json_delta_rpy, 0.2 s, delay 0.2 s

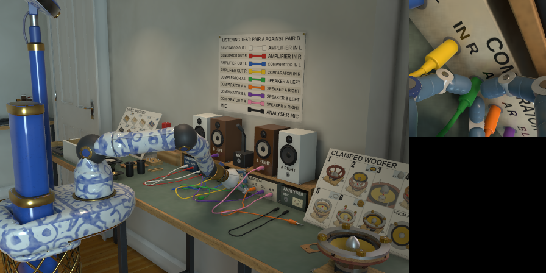R 747 -103 36, 88 0 -47, 23 -87 44, 14, tips 0 -16 134, 10 6 131, -15 7 133. Base. Camera -594 -1412 642, 63 75 -20, 77 -64 0

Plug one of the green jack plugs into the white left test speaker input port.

{"arm": {"grip": 0.08, "index": {"index_x": -2.8, "index_y": -1.3, "index_z": -0.6}, "middle": {"middle_x": -1.6, "middle_y": 1.4, "middle_z": -0.1}}, "base": {"forward": 0.3, "left": 0.0, "turn_left": 0.0}}
